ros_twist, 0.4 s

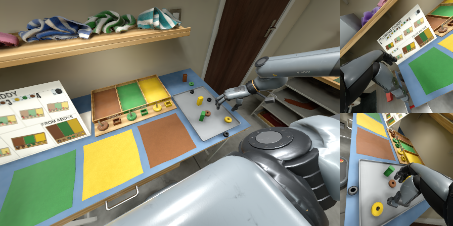R 346 -477 934, 0 1 -100, 67 74 1, 60, tips 17 8 124, 27 85 125, 6 84 125, -13 40 66. L 320 566 1106, 1 0 -100, -100 1 -1, 96, tips 17 13 122, 29 -106 123, 6 -107 125, -18 -107 121. Base. Head -26 52. Camera 118 -33 1392, 56 -27 -78, -44 -90 0

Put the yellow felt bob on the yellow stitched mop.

right_twist: {linear: {x: -0.061, y: -0.081, z: -0.092}, angular: {x: 0.00, y: -0.02, z: -0.03}}
right_gripper: {position: 0.059}
right_thumb: {thumb_x: 0.000, thumb_y: 0.000, thumb_z: 0.000}
right_index: {index_x: 0.000, index_y: 0.000, index_z: 0.000}
right_middle: {middle_x: 0.000, middle_y: 0.000, middle_z: 0.000}
right_ring: {ring_x: 0.000, ring_y: 0.000, ring_z: 0.000}
left_twist: {linear: {x: 0.000, y: 0.000, z: 0.000}, angular: {x: 0.00, y: 0.00, z: 0.00}}
left_gripper: {position: 0.096}
left_thumb: {thumb_x: 0.000, thumb_y: 0.000, thumb_z: 0.000}
left_index: {index_x: 0.000, index_y: 0.000, index_z: 0.000}
left_middle: {middle_x: 0.000, middle_y: 0.000, middle_z: 0.000}
left_ring: {ring_x: 0.000, ring_y: 0.000, ring_z: 0.000}
cmd_vel: {linear: {x: 0.000, y: 0.000}, angular: {z: 0.000}}
head: {pan: 0.00, tilt: 0.00}
